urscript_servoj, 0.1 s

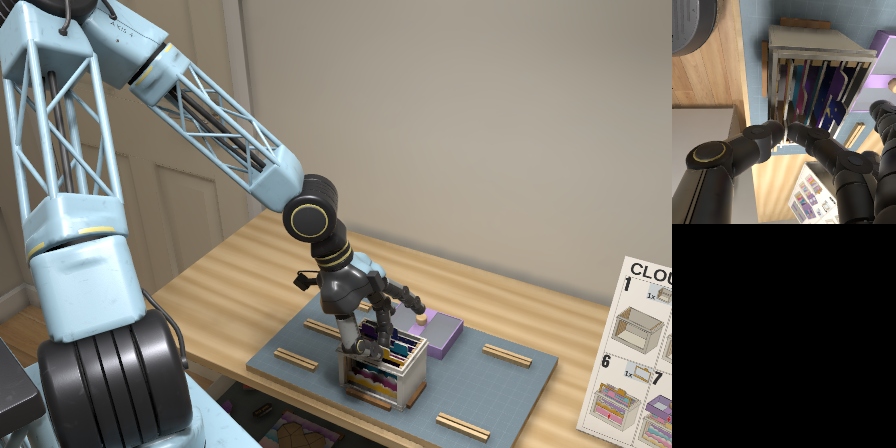R joints -74 49 -61 137 -110 -23 120, 521 89 940, 23 -27 -94, 93 34 13, 1, tips 0 -12 175, 30 95 176, 0 13 178, -30 100 175. Torso joints 575. Base. Camera -124 -613 1767, 54 66 -53, 76 -65 -4
servoj([-1.2948, 0.8480, -1.0675, 2.3990, -1.9115, -0.3928, 2.0868])
rq_move(253)
set_thumb([0.000, -0.012, 0.175])
set_index([0.030, 0.095, 0.176])
set_middle([0.000, 0.013, 0.178])
set_ring([-0.030, 0.100, 0.175])
set_torso([0.575])
set_base([0.000, 0.000, 0.0000])

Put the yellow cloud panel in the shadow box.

servoj([-1.3338, 0.8535, -1.1353, 2.3878, -1.9792, -0.4534, 2.1457])
rq_move(217)
set_thumb([0.000, -0.027, 0.175])
set_index([0.030, 0.112, 0.167])
set_middle([0.000, 0.025, 0.177])
set_ring([-0.030, 0.113, 0.167])
set_base([0.000, 0.000, -0.0002])
